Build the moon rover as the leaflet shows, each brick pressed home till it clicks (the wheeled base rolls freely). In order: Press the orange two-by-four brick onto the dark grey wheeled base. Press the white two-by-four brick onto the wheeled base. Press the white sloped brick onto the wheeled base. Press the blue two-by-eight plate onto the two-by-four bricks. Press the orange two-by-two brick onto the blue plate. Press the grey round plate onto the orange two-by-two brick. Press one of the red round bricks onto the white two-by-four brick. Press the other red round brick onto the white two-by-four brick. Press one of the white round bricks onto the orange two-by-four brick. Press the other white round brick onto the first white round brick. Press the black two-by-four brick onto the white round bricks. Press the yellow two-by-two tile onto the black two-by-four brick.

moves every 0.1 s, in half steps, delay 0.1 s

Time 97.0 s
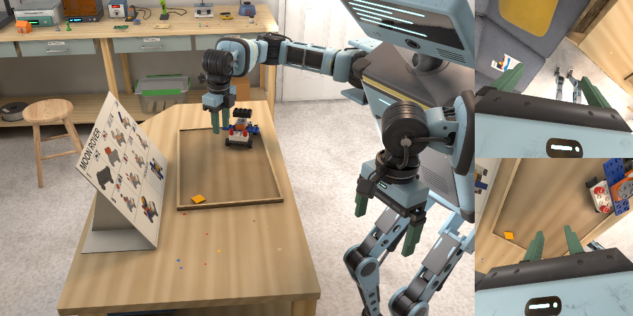C533 R481668549501600501557499582041e522625612 L561641401501600500454500589110e636586387

R460500393501524502500e461494399
R460502393499524503500
R460520397500524500500
R462544407500522500500
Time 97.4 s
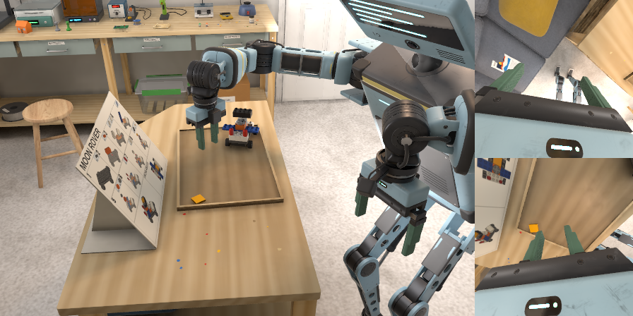C533 R472668525500600500572500570041e512623589 L561641401500600500454500589110e636586387

R468566420499518503500
R479584446499512503500
R485588469498506501500
R492572488498502501500
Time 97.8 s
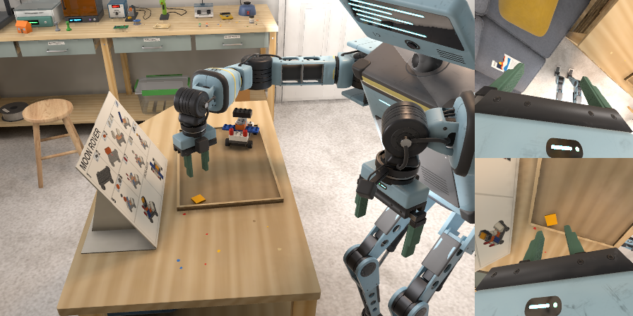C533 R465681508500600500580499559041e510629570 L561642401501600500454500589110e636586387

R496548497
R498524501
hold
hold
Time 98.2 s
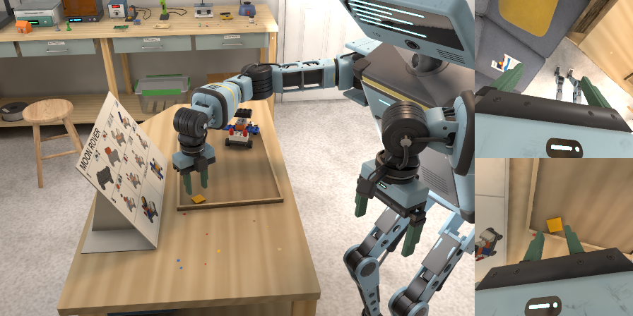C533 R464693507500600500581500559041e510634568 L561641401501600500454500589110e636586387

hold
R500508504502502499500
R499520507
R498536505
R497544504
